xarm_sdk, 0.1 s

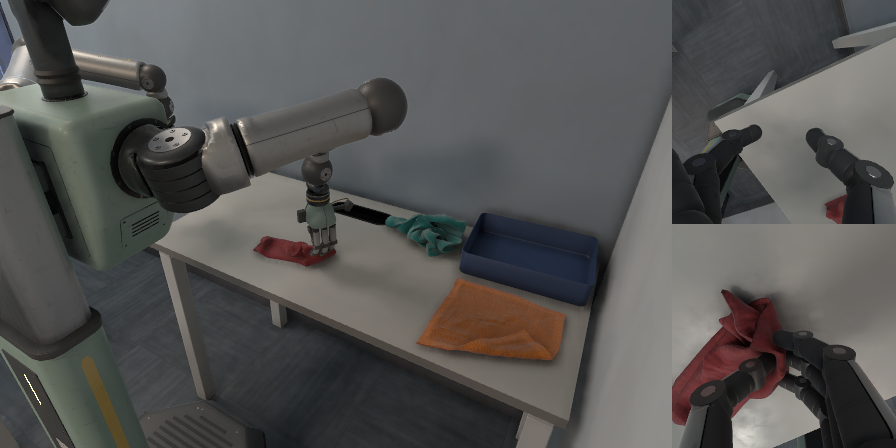R 475 -213 46, 0 0 -100, -52 -85 0, 6, tips 0 -17 144, 23 -1 144, 0 7 148, -23 -2 144. L 457 303 134, 0 0 -100, 86 -51 0, 42, tips 0 31 145, 23 -103 129, 0 -29 147, -23 -103 129. Base. Camera -344 -773 726, 73 45 -52, 52 -85 -1
right.set_servo_cartesian([474.7, -213.4, 46.5, -180.0, 0.0, -31.5])
right.set_gripper_position(38)
right.move_thumb(0.0, -16.5, 144.0)
right.move_index(23.0, -0.7, 144.5)
right.move_middle(0.0, 6.8, 147.6)
right.move_ring(-23.0, -1.7, 144.1)
left.set_servo_cartesian([456.7, 302.9, 133.8, 179.9, -0.2, 59.7])
left.set_gripper_position(283)
left.move_thumb(0.0, 30.6, 145.0)
left.move_index(23.0, -102.5, 128.9)
left.move_middle(0.0, -29.0, 146.5)
left.move_ring(-23.0, -102.5, 128.9)
base.move(0.0, 0.0, 0.0)

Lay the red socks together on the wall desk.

right.set_servo_cartesian([470.2, -220.6, 33.6, -180.0, 0.0, -33.1])
right.set_gripper_position(0)
right.move_thumb(0.0, -3.5, 138.1)
right.move_index(23.0, -2.7, 143.0)
right.move_middle(0.0, -2.8, 142.6)
right.move_ring(-23.0, -2.3, 143.0)
left.set_servo_cartesian([456.7, 303.1, 134.3, 179.9, -0.2, 59.7])
left.set_gripper_position(284)
left.move_thumb(0.0, 30.8, 144.9)
left.move_index(23.0, -102.3, 129.1)
left.move_middle(0.0, -29.1, 146.4)
left.move_ring(-23.0, -102.3, 129.1)
